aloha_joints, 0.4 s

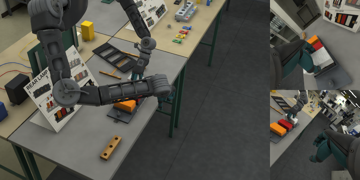R joints 27 44 -39 92 -101 64 126, 503 -211 291, 0 0 -100, 26 97 0, 44, tips 15 17 124, 24 75 125, 6 77 125, -10 40 66. L joints 23 44 -71 87 86 -46 -86, 311 149 100, 1 -1 -100, 29 96 -1, 50, tips 15 -14 124, 24 -79 125, 6 -79 125, -10 -43 56. Torso joints 651. Base. Camera 587 -1223 1280, -15 73 -67, 98 20 0
[0.394, 0.764, -1.238, 1.522, 1.506, -0.809, -1.499, 0.52, 0.015, -0.014, 0.124, 0.024, -0.079, 0.125, 0.006, -0.079, 0.125, -0.010, -0.043, 0.056, 0.463, 0.773, -0.682, 1.602, -1.757, 1.124, 2.200, 0.46, 0.015, 0.017, 0.124, 0.024, 0.075, 0.125, 0.006, 0.077, 0.125, -0.010, 0.040, 0.066, 0.651, 0.000, 0.000, 0.000]

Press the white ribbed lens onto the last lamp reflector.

[0.386, 0.733, -1.234, 1.464, 1.521, -0.804, -1.542, 0.36, 0.018, -0.052, 0.113, 0.022, -0.058, 0.121, 0.005, -0.060, 0.119, -0.010, -0.042, 0.057, 0.463, 0.773, -0.682, 1.601, -1.756, 1.124, 2.199, 0.46, 0.015, 0.016, 0.124, 0.024, 0.075, 0.125, 0.006, 0.077, 0.125, -0.010, 0.040, 0.066, 0.651, 0.000, 0.000, 0.000]
